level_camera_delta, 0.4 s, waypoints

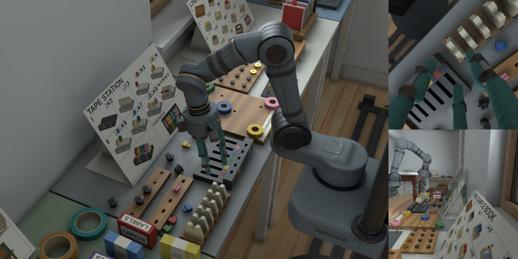R 47 1087 1058, 20 98 -9, -44 0 -90, 53. Base. Camera 1232, -1 67 74, 100 1 0

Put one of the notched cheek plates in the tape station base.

R522552483497500495475 B500500500
